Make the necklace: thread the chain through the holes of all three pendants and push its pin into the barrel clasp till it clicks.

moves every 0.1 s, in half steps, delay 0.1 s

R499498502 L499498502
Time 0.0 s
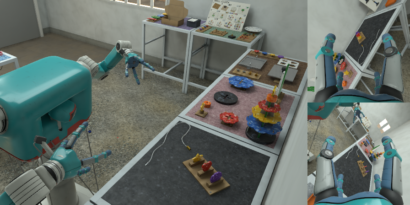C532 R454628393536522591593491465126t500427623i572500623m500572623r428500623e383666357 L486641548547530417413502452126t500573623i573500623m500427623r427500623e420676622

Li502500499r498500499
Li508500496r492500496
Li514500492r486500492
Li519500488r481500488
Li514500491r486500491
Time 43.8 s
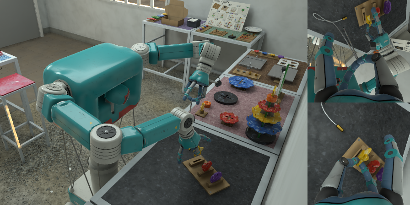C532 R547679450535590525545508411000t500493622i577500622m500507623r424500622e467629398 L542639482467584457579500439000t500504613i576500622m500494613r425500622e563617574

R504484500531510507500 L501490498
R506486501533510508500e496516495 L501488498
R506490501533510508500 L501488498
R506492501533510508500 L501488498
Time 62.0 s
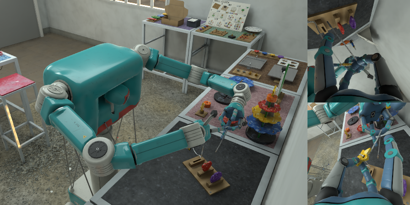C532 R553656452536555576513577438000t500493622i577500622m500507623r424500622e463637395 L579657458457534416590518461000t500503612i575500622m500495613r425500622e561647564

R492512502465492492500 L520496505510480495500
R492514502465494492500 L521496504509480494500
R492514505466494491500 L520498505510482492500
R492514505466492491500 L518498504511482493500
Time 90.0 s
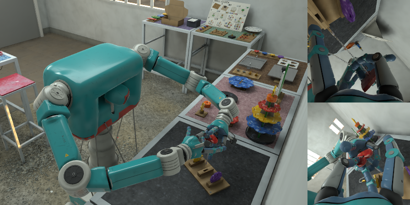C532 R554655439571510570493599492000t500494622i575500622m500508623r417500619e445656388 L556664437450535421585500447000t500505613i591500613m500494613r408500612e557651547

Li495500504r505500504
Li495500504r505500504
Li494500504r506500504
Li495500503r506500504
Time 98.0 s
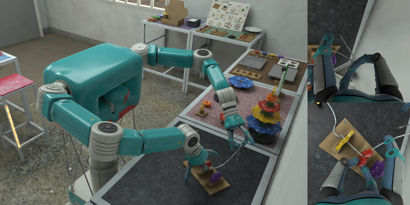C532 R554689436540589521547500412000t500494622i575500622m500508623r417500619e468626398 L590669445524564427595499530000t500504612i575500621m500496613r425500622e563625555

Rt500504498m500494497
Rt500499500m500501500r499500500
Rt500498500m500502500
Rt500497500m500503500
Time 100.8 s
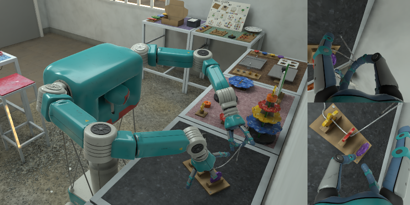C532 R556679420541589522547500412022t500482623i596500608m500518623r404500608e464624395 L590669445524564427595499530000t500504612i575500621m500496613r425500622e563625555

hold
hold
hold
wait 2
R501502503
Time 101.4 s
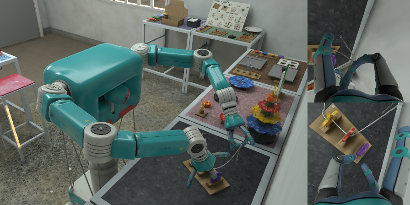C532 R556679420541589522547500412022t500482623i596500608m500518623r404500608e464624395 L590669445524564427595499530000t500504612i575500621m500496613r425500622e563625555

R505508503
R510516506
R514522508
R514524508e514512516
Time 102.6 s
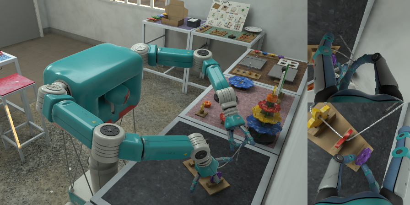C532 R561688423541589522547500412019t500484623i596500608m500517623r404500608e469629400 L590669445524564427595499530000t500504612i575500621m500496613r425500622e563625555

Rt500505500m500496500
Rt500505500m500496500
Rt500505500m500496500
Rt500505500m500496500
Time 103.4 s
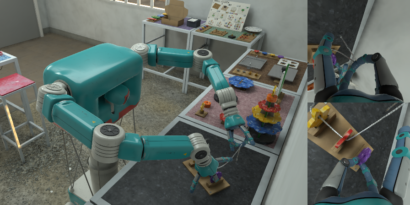C532 R561688423541589522547500412003t500494624i596500608m500510624r404500608e469629400 L590669445524564427595499530000t500504612i575500621m500496613r425500622e563625555

Rt500511492i496500503m500482488r502500502
Rt500515489i495500504m500478484r505500504
Ri495500504m500479485r505500504
Ri495500504m500479486r505500504
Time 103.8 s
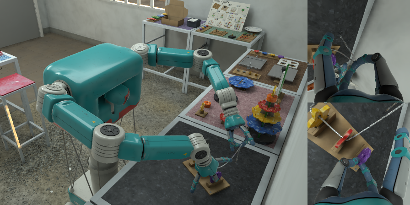C532 R561688423541589522547500412000t500495622i592500612m500508622r408500611e469629400 L590669445524564427595499530000t500504612i575500621m500496613r425500622e563625555

Ri495500504r505500504
Ri494500504r505500504
Ri494500504r506500504
Ri494500503r506500504
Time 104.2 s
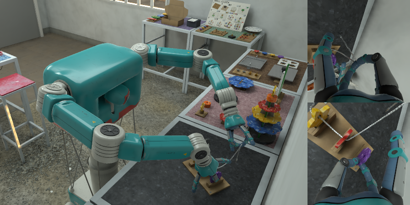C532 R561688423541589522547500412000t500495622i585500617m500508622r413500616e469629400 L590669445524564427595499530000t500504612i575500621m500496613r425500622e563625555

R500492500i494500503r506500503 L497496501502502501500
R500486500i494500503r506500503 L496494502502504501500
R499474502r506500503 L494490501503506499500
R497462501i496500502r506500503 L494488501503508499500
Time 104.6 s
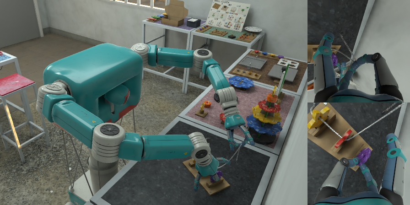C532 R561685423541589522547500412000t500495622i578500620m500508622r421500620e469627400 L590668445521566427596499527000t500504612i575500621m500496613r425500622e563624555

R497454501503502499500 L493484500504510500500
R499454502509504501500 L492482502504512500500
R498462503516508500500 L487480502506516499500
R498470503522510502500 L487482502507518500500
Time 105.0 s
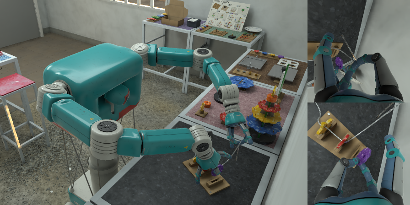C532 R561677423542587526544506410000t500495622i576500621m500508622r425500622e468624398 L588666445515568428598498518000t500504612i575500621m500496613r425500622e563623554

R496480502528512503500 L488482500507518500500
R498486503533514504500 L490480501507518500500
R498488503533516504500 L489480503507516500500
R497488505533514504500 L487478502506516501500
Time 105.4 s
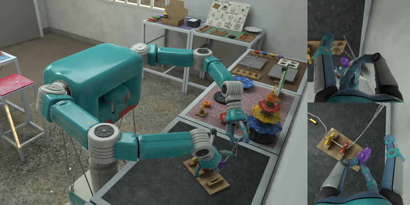C532 R561674424542581541534528410000t500495622i576500621m500508622r425500622e466628397 L586662445506572430600497505000t500504612i575500621m500496613r425500622e563622553

R497490505531514503500 L487480502507518500500
R497496505531514503500 L488480500507518500500
R497498505533514504500 L488480500507516500500
R497498505533516504500e486522492 L487480502507518500500
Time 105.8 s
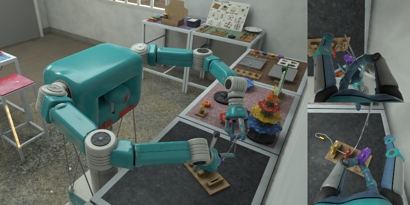C532 R561673425545570555524550417000t500495622i576500621m500508622r425500622e464633395 L583659445497575434600497492000t500504612i575500621m500496613r425500622e562621550

R496498507531516503500 L487480502507518500500
R496498507531514503500 L487480502507516500500
R497498505533514504500 L487478502507516500500
R497498505533514504500 L488480500507518500500
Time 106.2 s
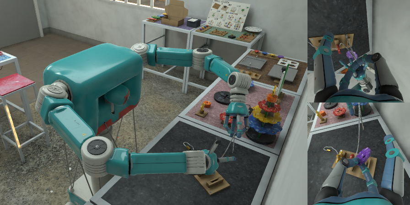C532 R560672427550557565513570429000t500495622i576500621m500508622r425500622e461639394 L580655446489579439598498479000t500504612i575500621m500496613r425500622e561619546

R496500507531514503500 L485480498506516501500
R496500507531514503500 L480480497506514501500
R496498507532514501500 L475480494506510499500
R496498507534516502500 L470480491503508499500
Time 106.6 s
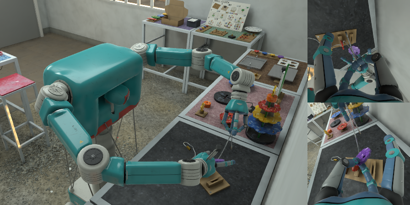C532 R560673428557541571505585447000t500495622i576500621m500508622r425500622e457646393 L577651445482581445595499469000t500504612i575500621m500496613r425500622e559617542

R497500505533514504500 L463480487503506499500
R498500503531514503500 L457480486502504501500
R498504503531514503500 L454480483
R495504504531514503500 L455478482
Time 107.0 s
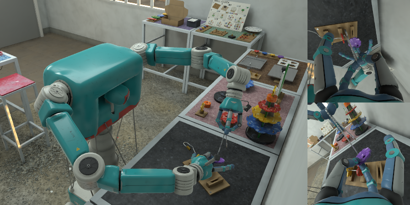C532 R560673429564526573497595469000t500495622i576500621m500508622r425500622e454654393 L568648442480582446594500465000t500504612i575500621m500496613r425500622e558615540

R498504503531514503500 L460482480
R499504502528512503500e485542512 L469486478
R499504502521510501500 L479488478
R497500501513506501500 L489490477
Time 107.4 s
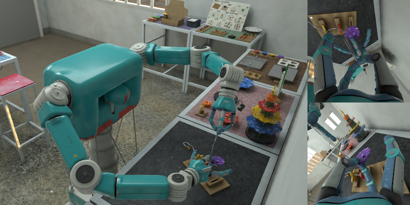C532 R560675429570512571493599489000t500495622i576500621m500508622r425500622e450662395 L561645437480582446594500465000t500504612i575500621m500496613r425500622e556613536

L495494474
L501496472
R499498502500502500500 L503498472
L502500473
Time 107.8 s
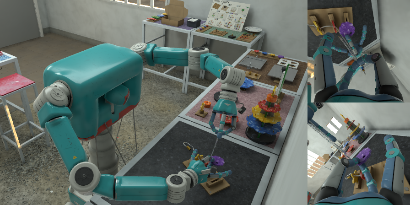C532 R560674429571511570492599492000t500495622i576500621m500508622r425500622e450663395 L561645431480582446594500465000t500504612i575500621m500496613r425500622e553613529

R497498501500500500500 L502502478
L500502481
L498500487499500497500
L497498493
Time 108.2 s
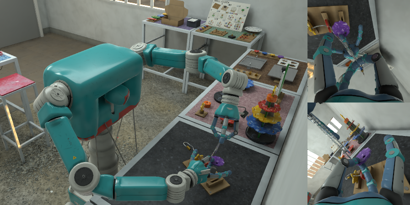C532 R560675429571511570492599492000t500495622i576500621m500508622r425500622e450663395 L562646426480582446594500465000t500504612i575500621m500496613r425500622e549613523

L499496497
hold
hold
hold
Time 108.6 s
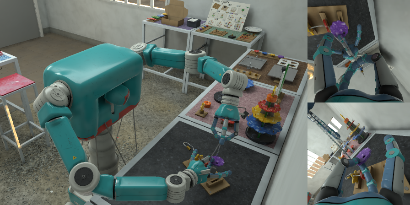C532 R560675429571511570492599492000t500495622i576500621m500508622r425500622e450663395 L562646426481582446594499465000t500504612i575500621m500496613r425500622e549613523

hold
hold
hold
hold
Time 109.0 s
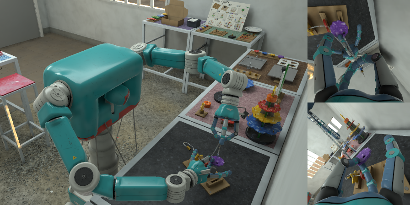C532 R560675429571511570492599492000t500495622i576500621m500508622r425500622e450663395 L562646426481582446594499465000t500504612i575500621m500496613r425500622e549613523

hold
hold
hold
hold
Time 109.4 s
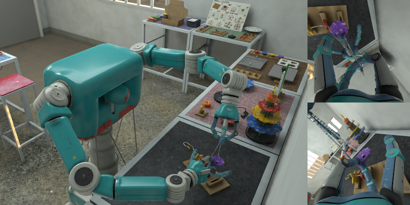C532 R560675429571511570492599492000t500495622i576500621m500508622r425500622e450663395 L562646426481582446594499465000t500504612i575500621m500496613r425500622e549613523

hold
hold
hold
hold
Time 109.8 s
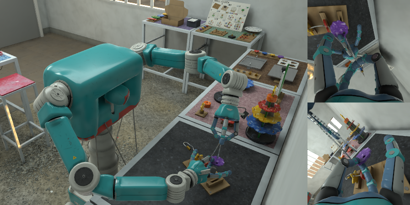C532 R560675429571511570492599492000t500495622i576500621m500508622r425500622e450663395 L562646426481582446594499465000t500504612i575500621m500496613r425500622e549613523

hold
hold
hold
R499492502
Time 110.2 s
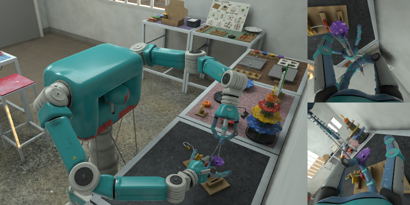C532 R560675429571511570492599492000t500495622i576500621m500508622r425500622e450663395 L562646426481582446594499465000t500504612i575500621m500496613r425500622e549613523

R500486504
R500478504
R499476506
R499480506
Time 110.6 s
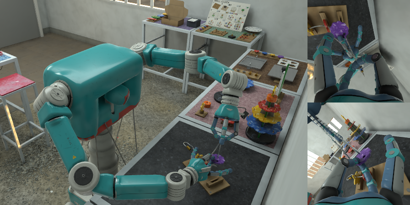C532 R560671430571511570492599493000t500495622i576500621m500508622r425500622e450662394 L562646426481582446594499465000t500504612i575500621m500496613r425500622e549613523

R499484502
R500488500
R499488502
R497490501
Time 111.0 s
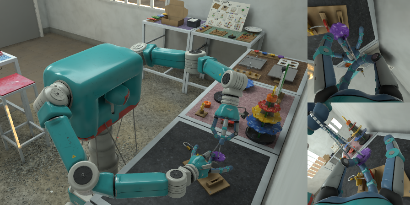C532 R560669430571511570492599492000t500495622i576500621m500508622r425500622e450661393 L562646426481582446594499465000t500504612i575500621m500496613r425500622e549613523

R497490501
R499486502
R499484502
R499486502
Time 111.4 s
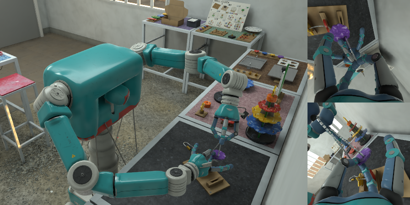C532 R560667430571511570492599492000t500495622i576500621m500508622r425500622e450659393 L562646426481582446594499465000t500504612i575500621m500496613r425500622e549613523

R499488502
R499490502
R497494501
hold
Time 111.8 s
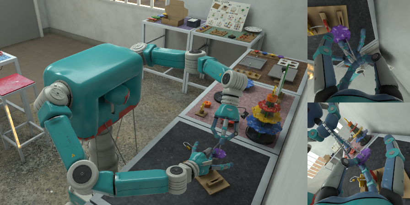C532 R560666430571511570492599492000t500495622i576500621m500508622r425500622e450659392 L562646426481582446594499465000t500504612i575500621m500496613r425500622e549613523

hold
hold
R499492502 L499500502
R499488502 L499502502
R499480502 L499506502
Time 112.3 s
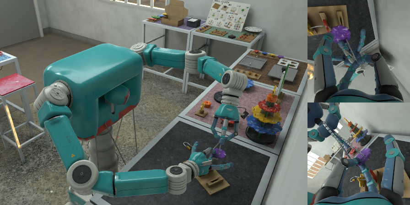C532 R560665430571511570492599492000t500495622i576500621m500508622r425500622e450658392 L562646426481582446594499465000t500504612i575500621m500496613r425500622e549613523

R497476501 L497508501
R498474499 L497510501
R499474502 L499510502
R499478502 L501506503
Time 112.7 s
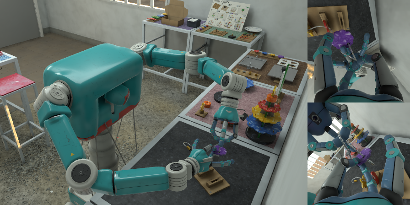C532 R560660430571511570492599492000t500495622i576500621m500508622r425500622e450656391 L562649426481582446594499465000t500504612i575500621m500496613r425500622e550615523

R499484502 L499502502
L499500502t500497496i505500498m500507494r494500497
L500500504499500502500t500504498i511500494m500498497r488500494
L505498515495502504500t500509499i515500491m500492498r484500491
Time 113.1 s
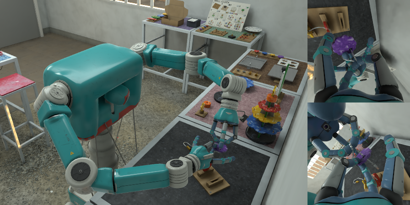C532 R560658430571511570492599492000t500495622i576500621m500508622r425500622e450655390 L562650426480582446594500465000t500505611i580500620m500496612r419500619e550615524

L513496529491502504500t500509500m500490499
L522498544484502507500t500507501i509500493m500492500r491500493
L526502553480504509500t500502500i507500495m500496500
L522512549477506511500m500499500
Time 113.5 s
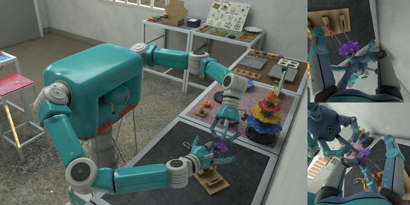C532 R560658430571511570492599492000t500495622i576500621m500508622r425500622e450655390 L566650433476576439593500464014t500514611i592500612m500487611r407500612e557620536

L515524537474508512500t500499500i503500498r497500497
L507538523470508514500
L503548511467506515500r497500497
L498552503466506514500r498500498
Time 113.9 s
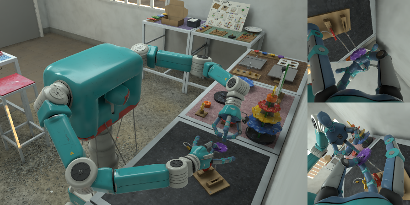C532 R560658430571511570492599492000t500495622i576500621m500508622r425500622e450655390 L569656439466559427591501459014t500513611i596500608m500486611r407500612e561634547

L493550500468508513500r498500498
L491542495474506512500r498500498
L489530487480504509500r498500498
L484516476488502504500r498500498
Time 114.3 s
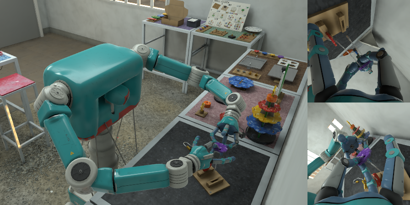C532 R560658430571511570492599492000t500495622i576500621m500508622r425500622e450655390 L567666438458537417589500455013t500513611i596500608m500486611r409500613e558649548

L481506470
L485500474
L489498484500500500500r496500497
L494496494
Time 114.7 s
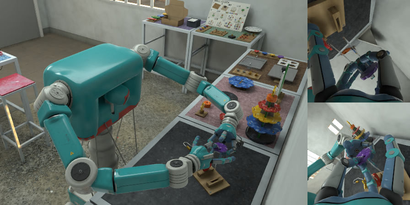C532 R560658430571511570492599492000t500495622i576500621m500508622r425500622e450655390 L564668432457535417589500454013t500513611i596500608m500486611r410500614e556650543

hold
Lr497500497
Lr497500497
Lr497500497
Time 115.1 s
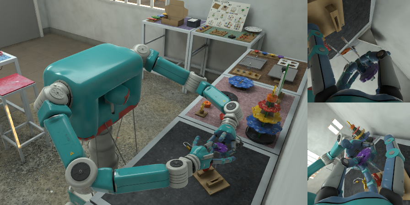C532 R560658430571511570492599492000t500495622i576500621m500508622r425500622e450655390 L564667432457535417589500454013t500513611i596500608m500486611r407500611e556650543

hold
hold
hold
hold
